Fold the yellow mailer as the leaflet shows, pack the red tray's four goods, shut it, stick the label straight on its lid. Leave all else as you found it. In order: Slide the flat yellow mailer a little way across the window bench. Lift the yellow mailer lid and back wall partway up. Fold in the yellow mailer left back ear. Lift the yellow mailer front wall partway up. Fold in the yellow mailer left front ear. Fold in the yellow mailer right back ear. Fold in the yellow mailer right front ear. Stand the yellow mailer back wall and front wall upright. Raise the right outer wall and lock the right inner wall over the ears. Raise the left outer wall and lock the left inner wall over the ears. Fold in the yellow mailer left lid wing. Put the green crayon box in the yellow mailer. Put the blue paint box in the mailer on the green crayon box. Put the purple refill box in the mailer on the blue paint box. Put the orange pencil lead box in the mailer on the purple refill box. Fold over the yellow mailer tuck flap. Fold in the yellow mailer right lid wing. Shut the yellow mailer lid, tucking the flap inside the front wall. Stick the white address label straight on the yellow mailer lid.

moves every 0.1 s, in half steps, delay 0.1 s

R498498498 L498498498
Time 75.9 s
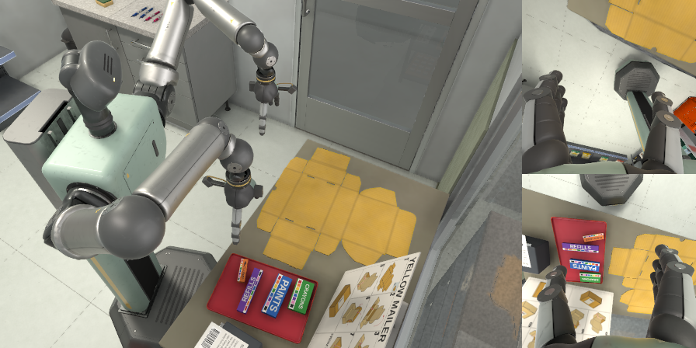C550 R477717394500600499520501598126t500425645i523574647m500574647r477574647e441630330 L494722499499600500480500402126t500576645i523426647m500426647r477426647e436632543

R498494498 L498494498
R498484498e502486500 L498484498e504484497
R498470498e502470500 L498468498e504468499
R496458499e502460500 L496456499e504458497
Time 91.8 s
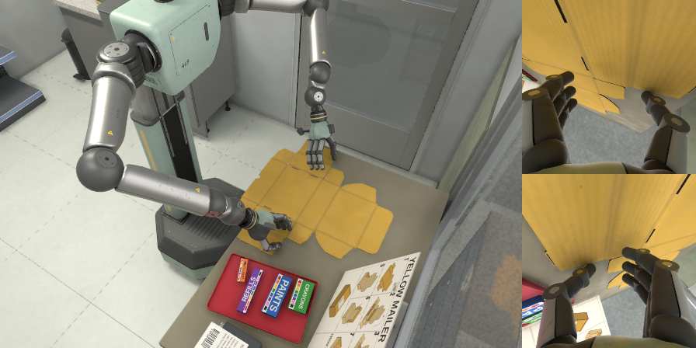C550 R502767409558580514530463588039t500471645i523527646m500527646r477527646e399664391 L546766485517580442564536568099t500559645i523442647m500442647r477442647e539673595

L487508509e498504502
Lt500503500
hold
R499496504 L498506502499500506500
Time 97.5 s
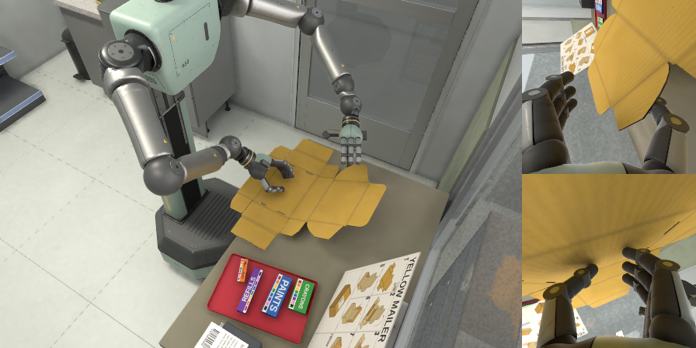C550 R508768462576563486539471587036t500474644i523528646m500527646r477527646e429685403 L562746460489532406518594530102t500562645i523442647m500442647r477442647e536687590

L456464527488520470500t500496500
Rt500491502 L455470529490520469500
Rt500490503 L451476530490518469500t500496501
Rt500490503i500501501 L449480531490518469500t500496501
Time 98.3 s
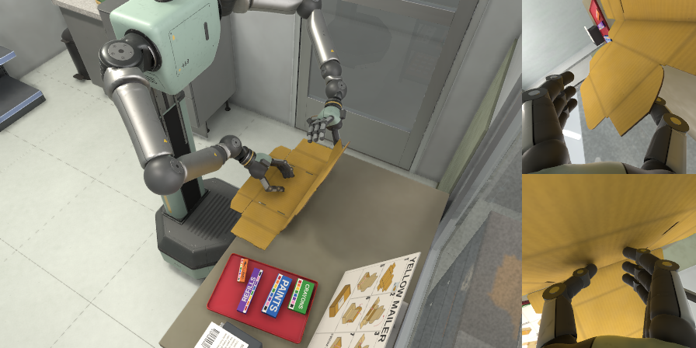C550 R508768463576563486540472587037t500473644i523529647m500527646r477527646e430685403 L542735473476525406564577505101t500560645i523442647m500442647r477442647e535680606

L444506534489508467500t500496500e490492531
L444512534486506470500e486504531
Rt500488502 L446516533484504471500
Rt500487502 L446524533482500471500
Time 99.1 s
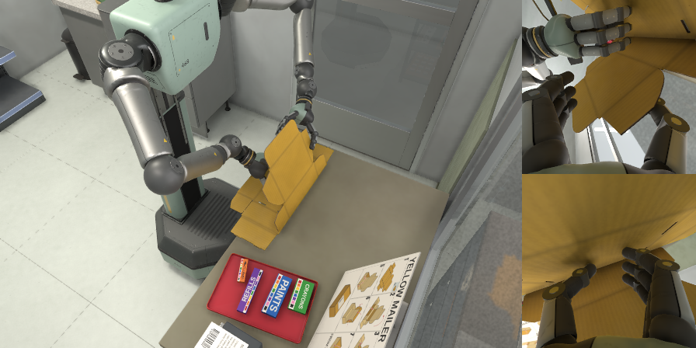C550 R508768463576563486539472587038t500472645i523527646m500527646r477527646e430686403 L518742488479515403592537486099t500559645i523442647m500442647r477442647e528683618

L482514510
Rt500486502 Lt500498500
L498500498500500500500
hold
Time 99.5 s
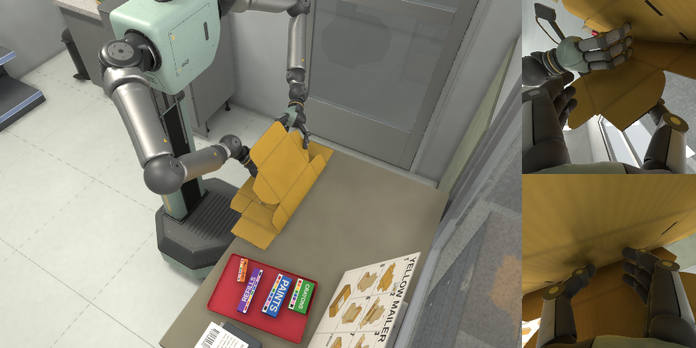C550 R508768463576563486539472587039t500471645i523527646m500527646r477527646e430686403 L514746491481510402595527484099t500559645i523442647m500442647r477442647e526687619

hold
L522482485509500513500t500499500i500503500m500503500r500503500
L544468473517500525500t500501500i500507500m500507500r500507500
Rt500487502 L553464469520500531500t500501500i500510500m500510500r500510500e521466484
R496518499 L553470469518500531500i500511500m500511500r500511500
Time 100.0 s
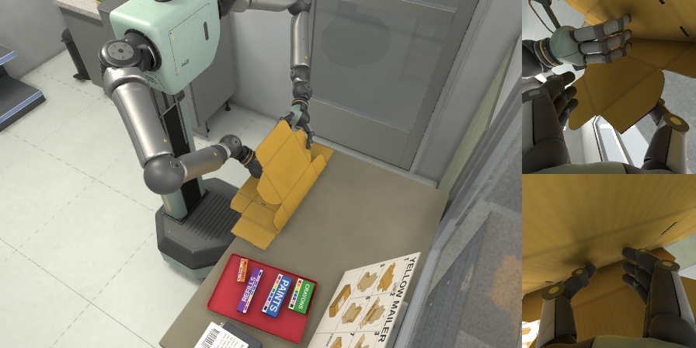C550 R508768463576563486539472587039t500471645i523527646m500527646r477527646e430686403 L518743488480514403592537486096t500559645i523445647m500445647r477445647e528684618

R498518502506500511500 L547478470516500527500i500511500m500511500r500511500
R501516504508500519500t500488502 L540488476513500522500i500511500m500511500r500511500
R500516502509498523500 L534490477510498520500t500494500i500501500m500501500r500501500
R500516502509498525500 L536490476510498520500t500481501i500504500m500504500r500504500
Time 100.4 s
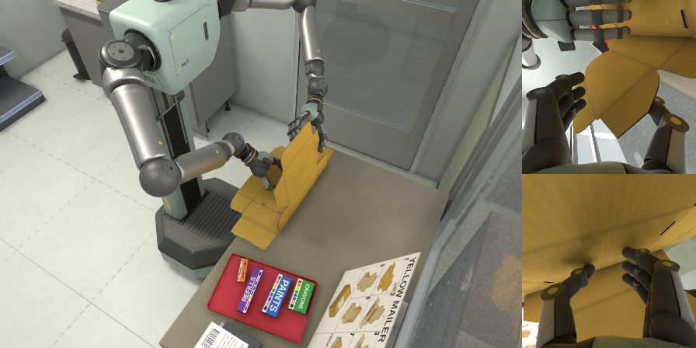C550 R509767463572568487542473587041t500469645i523527646m500527646r477527646e426687402 L529739482476521405582556492084t500560645i523458647m500458647r477458647e531680614

R500518500507500527500t500492502 L538494476510498520500t500468499i500509499m500509499r500509499
R500518500508500529500e526518519 L540494476511496522500t500464495i500515498m500515498r500515498
R500518500510500531500t500493502e541506522 L544500473509492527500t500473495
R502518500511500535500 L549504470510488529500t500503500i500497501m500497501r500497501
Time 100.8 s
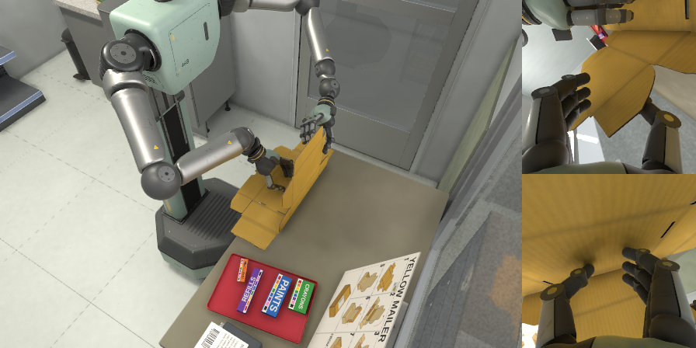C550 R510768463558581489546478586041t500469645i523528646m500527646r477527646e427692405 L537737477474525407572569499049t500534645i523467646m500467646r477467646e534679609

R502520500511500536500t500494502 L550512474510486531500t500513502
R500520500512500538500 L553512479508484531500t500516502r500493501
R500520500509500537500e552478524 L556516497508484529500t500507501r500498500e502510481
R498516500509500537500t500495502e556464525 L562520516510484529500t500501500e500504492
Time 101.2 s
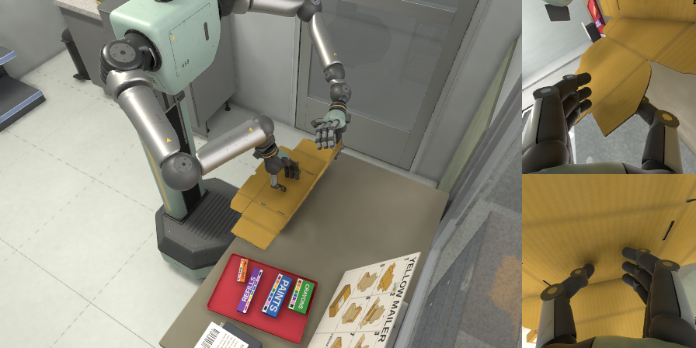C550 R511768463535593494551486585041t500469645i523528646m500527646r477527646e440690411 L549739472478525406554584510053t500536645i523465647m500465647r477465647e535683602

R498498498511500536500e553454522 L562524534511486524500e498502500
R494478491511502535500t500496502e544448518 L551530541514490518500
R482474469507502523500t500499501e517442494 L524534536515498503500
R465484450502500512500t500504499e489448474 L495540527518508490500
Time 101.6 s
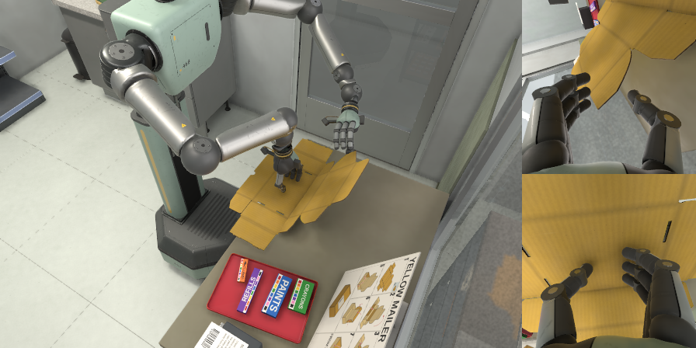C550 R512767462509600500553496584045t500465646i523528646m500527646r477527646e452679416 L563745478483530406536591522055t500538645i523464647m500464647r477464646e535683602

R457494439501500506500t500505498e475454466 L473548520521514484500
R462500442503500505500e476456470 L466550515522518479500
R478512464e489476486 L467554517522518479500
R492524489500500502500t500501500e502502502 L471550516520516480500
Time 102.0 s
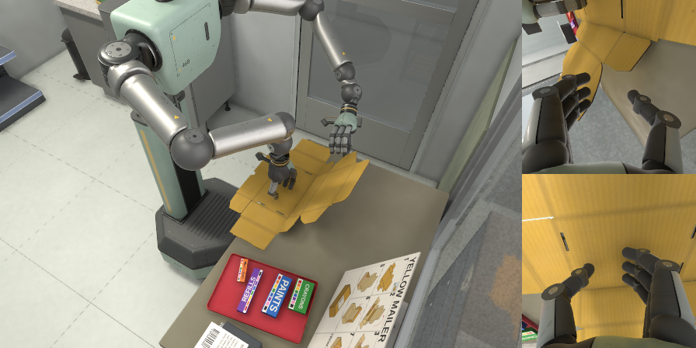C550 R504765450502600501554498584041t500469645i523528646m500527646r477527646e448668409 L559756483478546414547582531055t500537645i523464647m500464647r477465646e537679600

R498530500e504522507 L482530512514510487500
R498530502e504522507
R496522501 L496500501
hold
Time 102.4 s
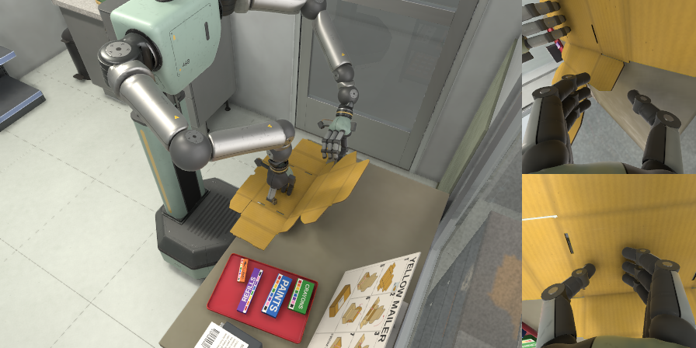C550 R503769449500600501554499584040t500470644i523528646m500527646r477527646e448669409 L555763486477556420558574535055t500537645i523464647m500464647r477465646e538677598

hold
hold
Ri500501501m500501501
Rt500502500i500499500m500499500r500499500
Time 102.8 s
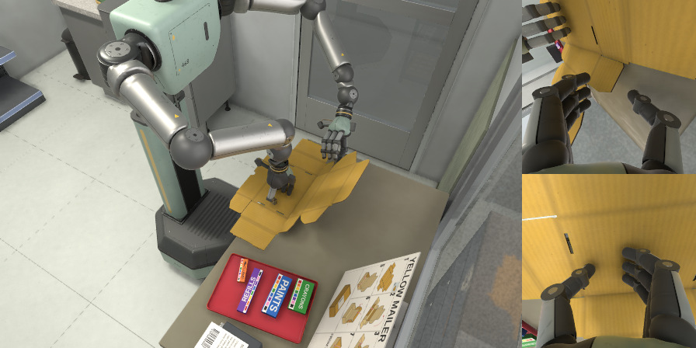C550 R503769449500600500554499584040t500470644i523527646m500527646r477527646e448669410 L555763486476556421557574535055t500537645i523464647m500464647r477465646e538677598

Rt500506500i500497500m500497500r500497500
Rt500510498i500495499m500495499r500495499 L499500496
hold
L500500498
Rt500507499i500499500m500498500r500499500
Rt500505500m500499500
Rt500503501i500501501m500500501r500501501 L487498486
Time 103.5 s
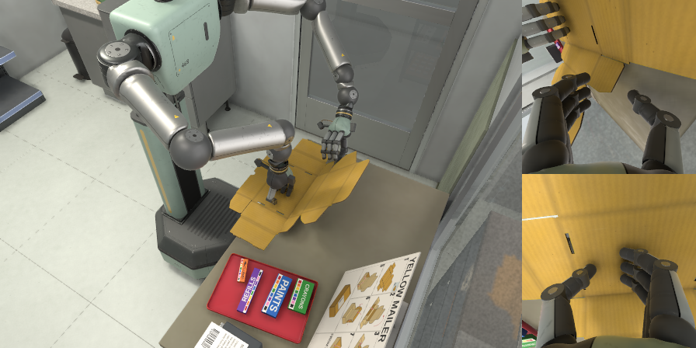C550 R503769448500600500554500584036t500472643i523524645m500525645r477524645e448670410 L555763486477556421557574535055t500537645i523464647m500464647r477465646e538678598

Ri500502501m500501501 L468496462
Rt500502501r500502501 L451486461
Rm500502501 L444472485
Rt500501501i500503501r500503501 L442462504
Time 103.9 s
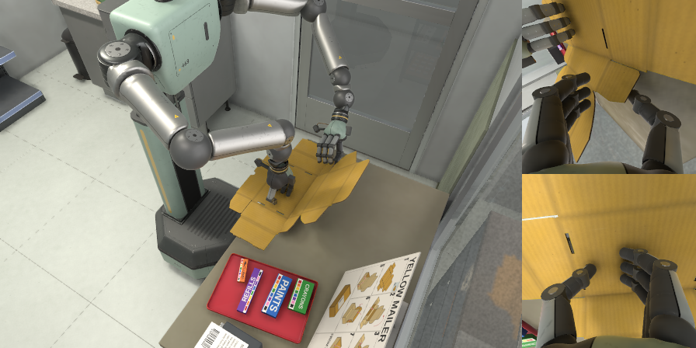C550 R503769448500600500554500584036t500472644i523524646m500525646r477524646e448669410 L549762480476556421557574535055t500537645i523464647m500464647r477465646e538678596

Rt500500501 L437464502
Rm500502501 L434474489
L433484473e504496489
Rt500500501m500503501 L442498455496504503500
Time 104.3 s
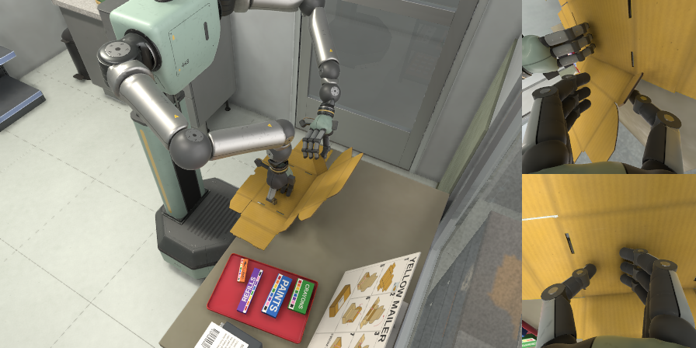C550 R503769448500600500554500584036t500472644i523524646m500525646r477524646e448669410 L536755480477556421558574535056t500538645i523464647m500464647r477465646e537676602

Rt500499501 L456512442491506506500t500498500
Rr500503501 L474524442487506509500
L491530445487506509500
Ri500504501 L502526461491504506500
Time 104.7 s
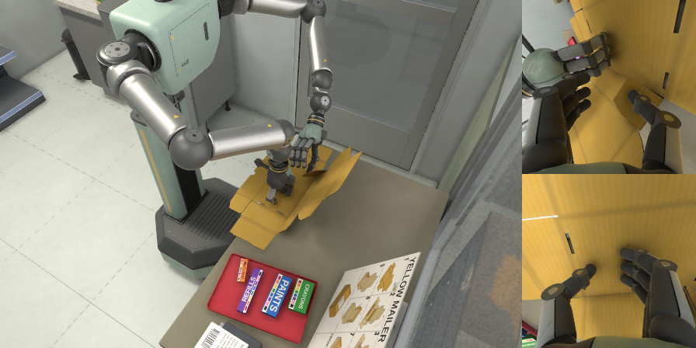C550 R503769448500600500554500584036t500472644i523524646m500525646r477524646e448669410 L526757469472551418556578529055t500537645i523464647m500464647r477465646e538681593

L503512483
L501502496
Ri500503501
hold
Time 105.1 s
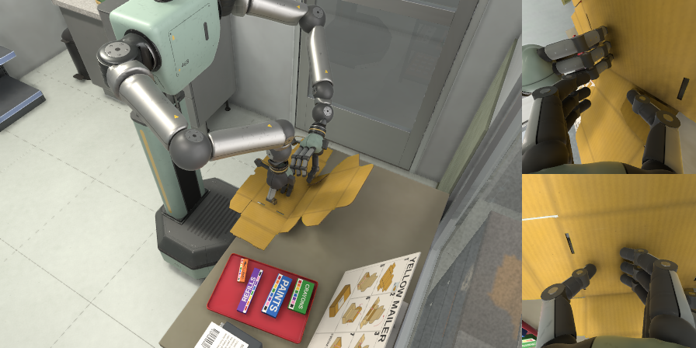C550 R503769448500600500554499584036t500472644i523524646m500525646r477524646e448669410 L526760463469547417554580525054t500536645i523464647m500464647r477465646e537685588

hold
hold
L502502502
Lt500501500
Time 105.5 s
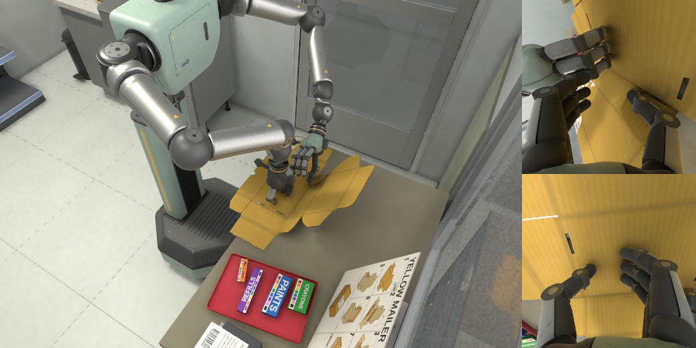C550 R503769448500600500554499584036t500472644i523524646m500525646r477524646e448669410 L526760463469547417554580525054t500536645i523464647m500464647r477465646e537685588

hold
hold
L511476536507496495500
L523454573515492491500t500502500
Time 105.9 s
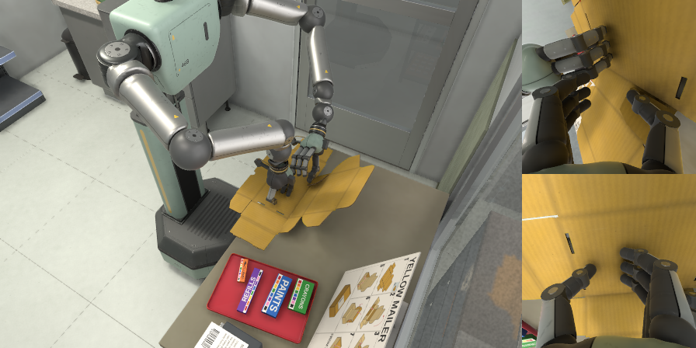C550 R503769448500600500554499584036t500472643i523524646m500525646r477524646e448669410 L526760464470547417554580526054t500536645i523464647m500464647r477465646e537685588

L532460587513492493500e500444573
L527482582506492501500t500501500
L487502568496488513500
L442514557490482522500
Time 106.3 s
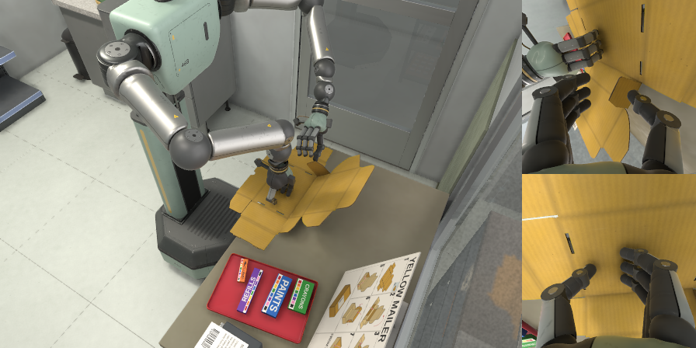C550 R503769448500600500554499584036t500472643i523524646m500525646r477524646e448669410 L533754483477554419554576535055t500537645i523464647m500464647r477465646e537675604

L416518548489478525500
L407516535488476523500e465534548
L397518525488472523500e468540533
L393518513488472521500e469550518
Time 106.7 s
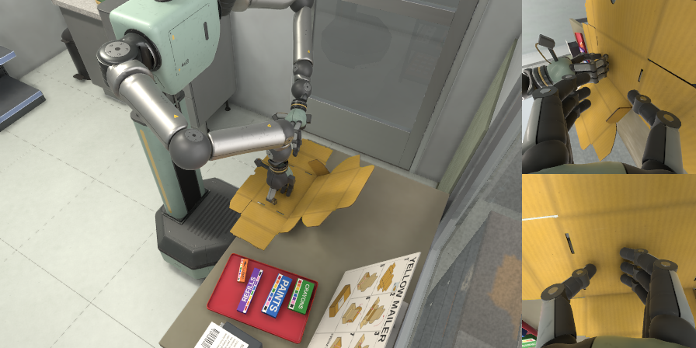C550 R503769448500600500554499584036t500472643i523524646m500525646r477524646e448669410 L514757492483543411533587536055t500537645i523464647m500464647r477465646e529681618

L391516508489472518500e467562507
L393518503491472518500e464574495
L404532497493476516500e463584479
L423544485494482511500
